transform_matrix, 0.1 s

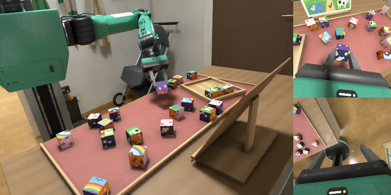R 515 -199 330, 0 0 -100, 0 -100 0, 110. L 415 448 101, 70 -18 -69, -26 -96 -1, 39. Base. Camera 1077 73 385, -83 38 -41, 46 88 -11
right matrix: 1.000 -0.001 -0.002 0.515 -0.001 -1.000 -0.001 -0.199 -0.002 0.001 -1.000 0.330; gripper: 0.110
left matrix: 0.669 -0.262 0.695 0.415 -0.188 -0.965 -0.183 0.448 0.719 -0.008 -0.695 0.101; gripper: 0.039
base: 0.000 0.000 0.000

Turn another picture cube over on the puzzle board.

right matrix: 1.000 -0.001 -0.001 0.515 -0.001 -1.000 -0.001 -0.199 -0.001 0.001 -1.000 0.330
left matrix: 0.661 -0.269 0.700 0.414 -0.184 -0.963 -0.197 0.448 0.727 0.001 -0.687 0.067; gripper: 0.038
